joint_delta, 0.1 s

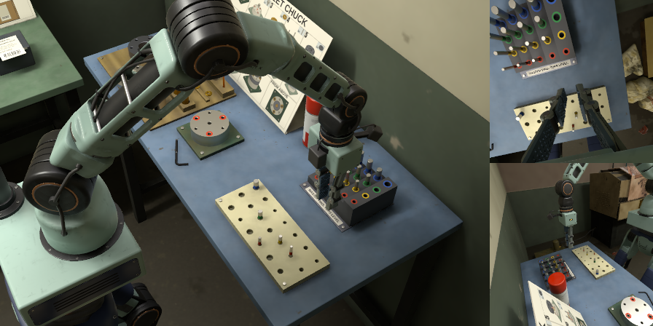R joints 34 38 27 104 -23 42 5, 510 -113 112, 2 1 -100, 0 -100 -1, 22. Torso joints 400. Base. Camera -52 -704 1080, 35 58 -74, 85 -52 -1

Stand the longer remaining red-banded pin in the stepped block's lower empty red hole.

R541459497592504451478500 B500500500
